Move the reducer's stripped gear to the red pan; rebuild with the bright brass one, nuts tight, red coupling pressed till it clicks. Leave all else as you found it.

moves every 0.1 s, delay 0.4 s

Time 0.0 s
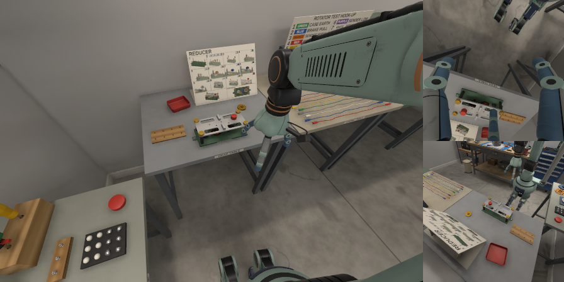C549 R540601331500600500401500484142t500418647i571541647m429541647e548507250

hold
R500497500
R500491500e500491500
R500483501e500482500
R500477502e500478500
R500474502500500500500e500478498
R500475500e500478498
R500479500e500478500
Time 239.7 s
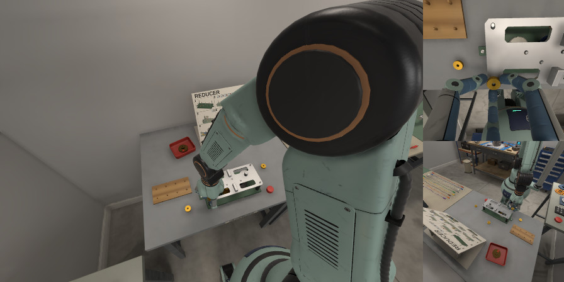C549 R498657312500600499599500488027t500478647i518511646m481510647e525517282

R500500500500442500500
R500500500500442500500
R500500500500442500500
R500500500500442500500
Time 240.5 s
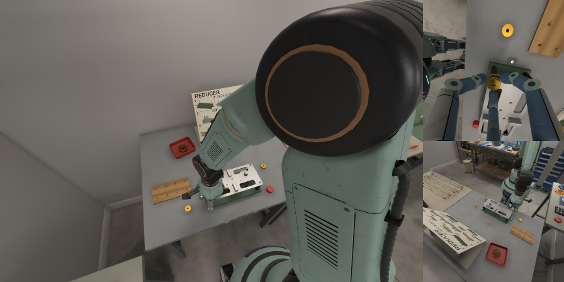C549 R498657312500600499489501599030t500477647i520511646m479512647e525517282

R500500500500441500500
R500500500500442500500
R500500500500442500500
R500500500500442500500
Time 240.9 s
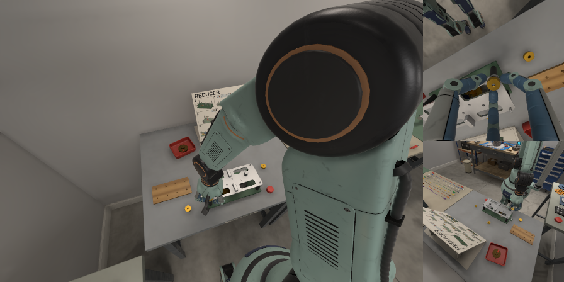C549 R498657312500600500416500554030t500477647i520511646m479512647e525517282

R500500500500442500500
R500500500500441500500
R500500500500442500500
R500500500500442500500
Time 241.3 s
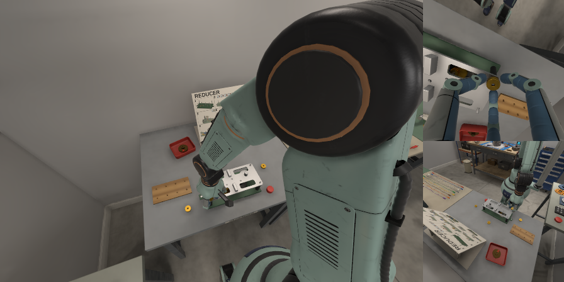C549 R498657312500600500405500468030t500477647i520511646m479512647e525517282

R500500500500441500500t500506500i496498501m505497500
R500500500500441500500
R500500500500446500500t500506500i496497500m505497500
R500500500500467500500t500501499i494497499m506497499
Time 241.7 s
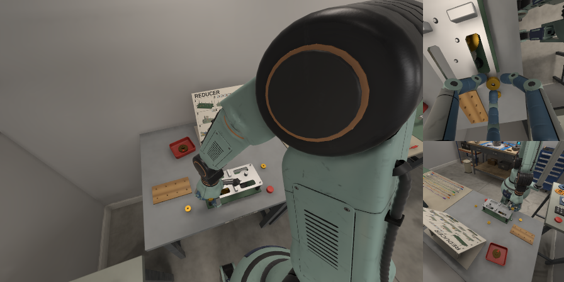C549 R498657312500600499465499406030t500477647i520511646m479512647e525517282

R500500500500488500500t500503499i497498499m503499499
Rt500508497i492495496m509495496
Rt500513494i486492492m514492492
R500500499500504500500t500516493i483490490m518490490
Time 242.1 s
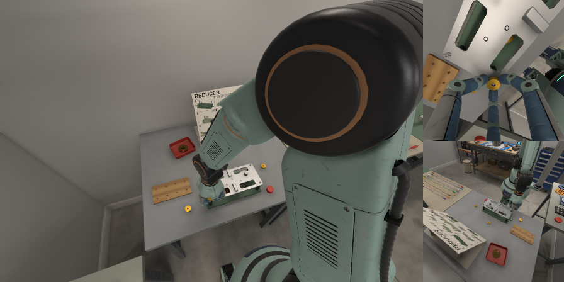C549 R498657312500600499545499411022t500481648i517510647m483509647e525517282

R500500499500525500500t500515493
R500500499500547500500m517490490
R500500499500557500500i483492491
R500499500500559500500i482493491
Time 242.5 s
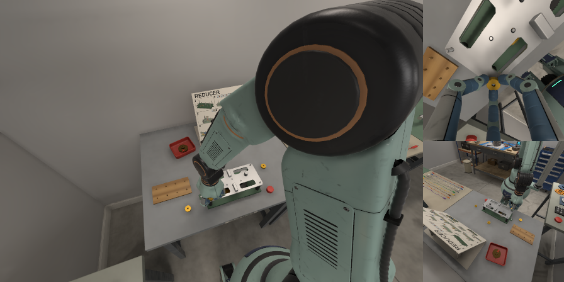C549 R498657312500600499548499412020t500482647i515509647m484509647e525517282

R500499500500559500500
R500500499500559500500
R500500500500559500500m515488490
R500499500500559500500
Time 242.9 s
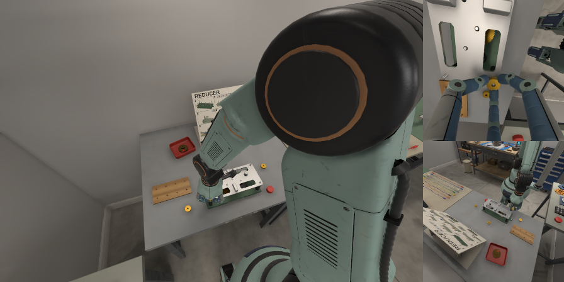C549 R498657312500600499481499402019t500483647i516507647m485509647e525517282

R500499500500558500500
R500500500500558500500
R500500500500559500500
R500499500499558500500
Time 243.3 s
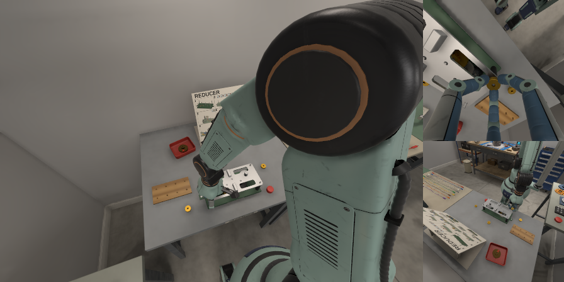C549 R498657312500600500411500454019t500483647i516508647m485509647e525517282

R500499500499559500500i482493491
R500500500500559500500
R500500500500558500500
R500499500500559500500
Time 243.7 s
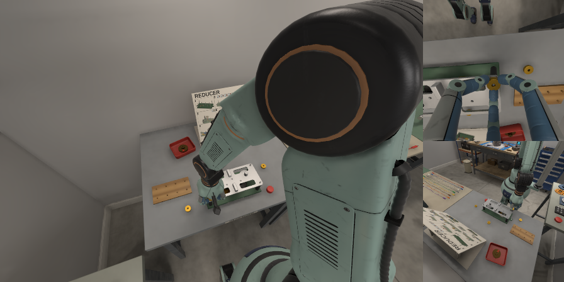C549 R498657312500600500408500540019t500483647i515508647m485509647e525517282

R500499500500559499500
R500500500500558500500
R501500500500558500500
R501499500500558500500
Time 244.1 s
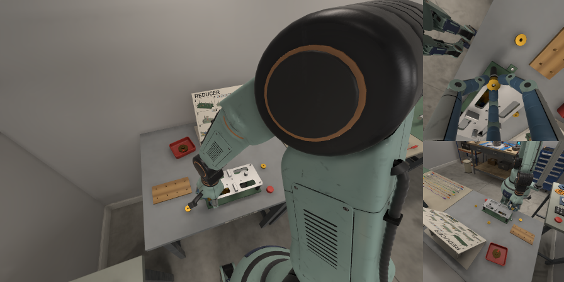C549 R498657312500600499474501597019t500483647i515509647m485509647e525517282

R501500500500559500500
R501500500500559500500
R501499499500558500500
R501499499500558500500t500510496i486495494m512490493
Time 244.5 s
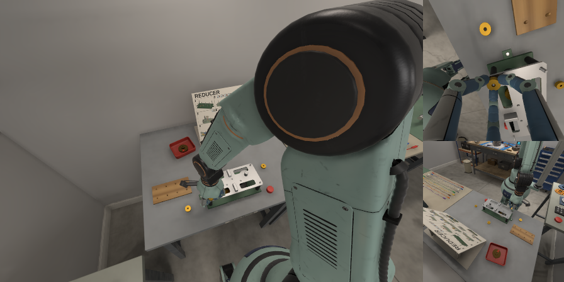C549 R498657312500600499567501574019t500483647i515509647m484509647e525517282

R501500499500559499500t500503499i495498498m504497498
R500500499500550499500t500499500i501500500m499501500
R500500499500509500500t500497500i503502500m497502500
R500500500500465500500t500496500i504503500m495502500
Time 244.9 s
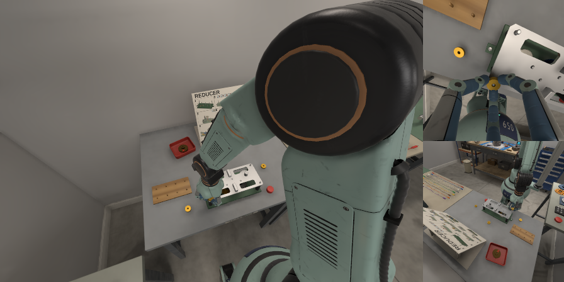C549 R498657312500600499600500504019t500483647i515509647m485509647e525517282

R500500500500446500500t500495499i504503499m496502500
R500500500500441500500t500497499i502502500
R500500500500442500500i501501500
R500500500500442500500
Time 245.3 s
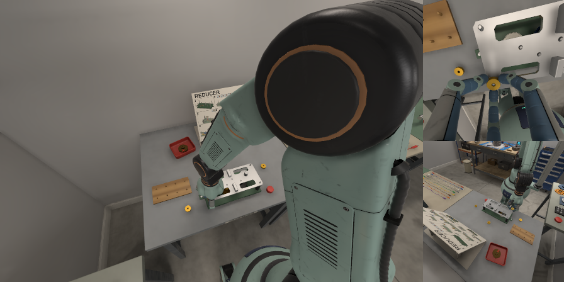C549 R498657312500600500595500468025t500480647i518510647m483510647e525517282

R500500500499441500500
R500500500499441500500t500501500
R500500500500442500500
R500500500500442500500
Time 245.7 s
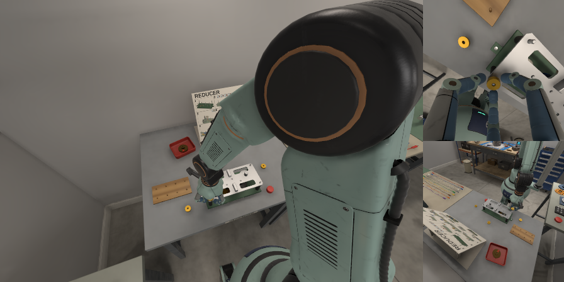C549 R498657312500600500585500553032t500476646i520512647m479512647e525517282

R500500500500442500500
R500500500500441501500
R500500500500441500500
R500500500500442500500
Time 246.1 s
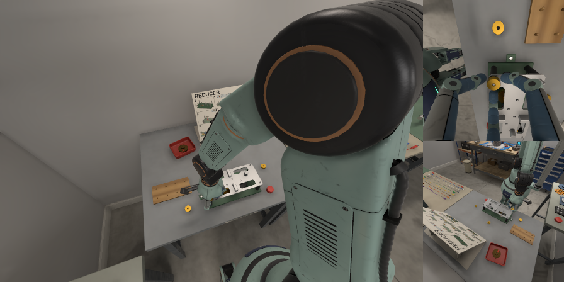C549 R498657312501600499512501599031t500477646i520512647m479512647e525517282

R500500500500442500500
R500500500500442500500
R500500500500441500500
R500500500500441500500
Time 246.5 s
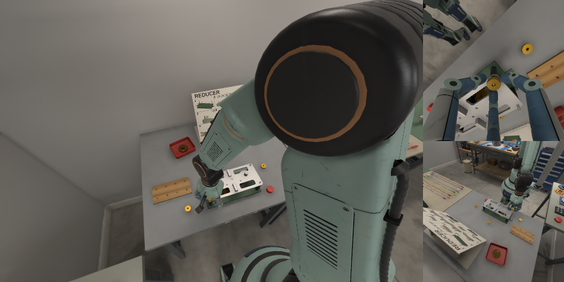C549 R498657312501600500430501571031t500477646i520512647m479512647e525517282

R500500500500441500500
R500500500500442500500
R500500500500442500500
R500500500500441500500
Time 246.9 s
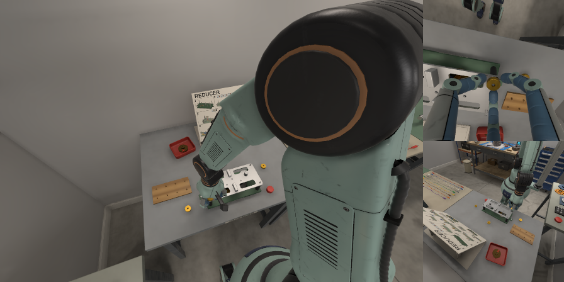C549 R498657312500600500401500490031t500477646i520512647m479512647e525517282

R500500500500441500500
R500500500500442500500t500504500i495497500m505497500
R500500500500441500500
R500500500500445500500t500505500m505497500
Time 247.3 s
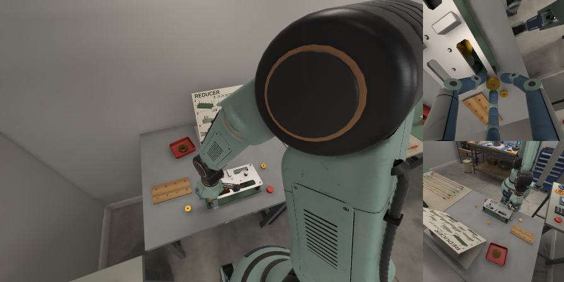C549 R498657312500600499455499411031t500477646i520512647m479512647e525517282

R500500500500467500500t500505500i495497500m505497500
R500500500500489500500t500501500i499499500m502499500
Rt500505497i493496496m508496496
Rt500510495i487492492m514493492
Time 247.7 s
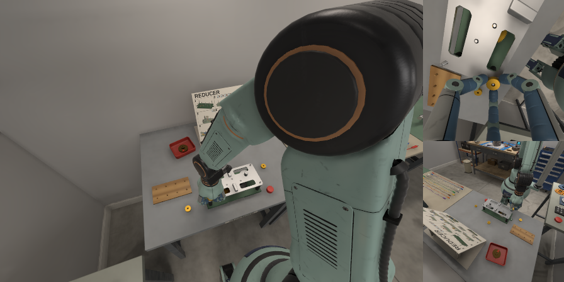C549 R498657312500600499531499405024t500480647i517510647m483510647e525517282

R500500500500504500500i488493493
R500499500500524500500t500509496m512495494
R500499500500547500500
R500500500500557500500t500510496i487494494m512493493
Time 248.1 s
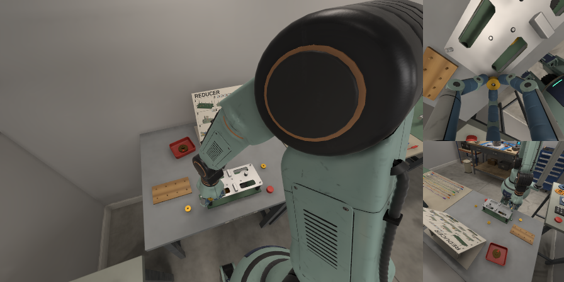C549 R498657312500600499548499412021t500481647i515509647m484508647e525517282

R500500500500558500500t500511495i485494493m513491492
R500499500500558500500t500512494i483494491m515490491
R500499500500559500500i483493491m515489491
R500499500500558500500
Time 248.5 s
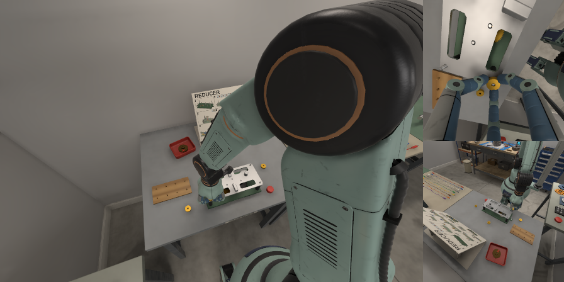C549 R498657312500600499502499400020t500481646i516507646m485509647e525517282

R500499500500559499500i483494491
R500499500500559499500
R500499500500559500500
R500499500500558500500
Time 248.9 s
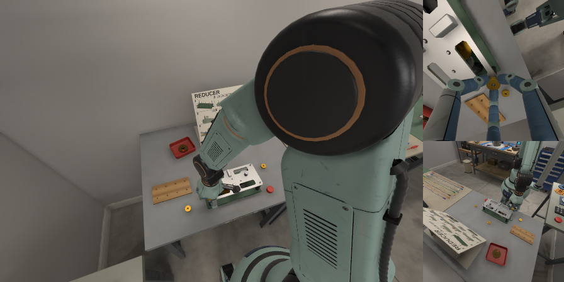C549 R498657312500600499424500435019t500482646i516507646m485509646e525517282

R500499500500559500500
R500499500500559500500
R500499500500559500500
R500499500500559500500
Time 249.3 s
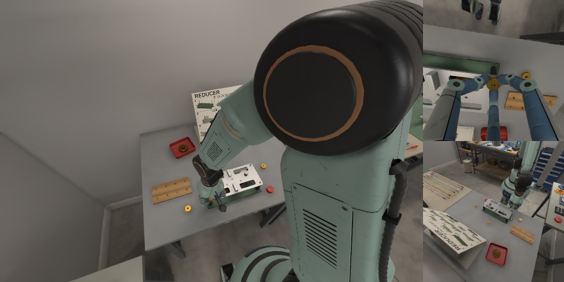C549 R498657312500600499402501519019t500482646i516508646m485509646e524517282

R500499500500559500500
R500499500500558500500i482495491m515488490
R500499500500558500500
R500499500500559500500
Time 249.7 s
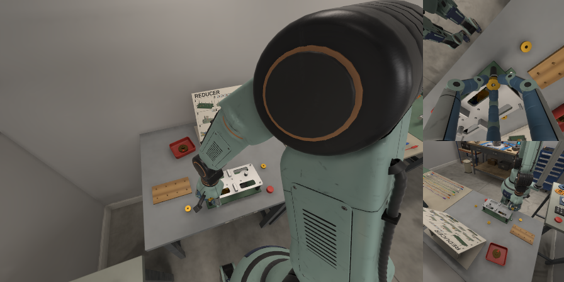C549 R498657312500600499454501589019t500482646i516508646m485509646e524517282

R501499500500559500500
R501499499500559500500
R500499499500558500500
R500499499500558500500i484493492
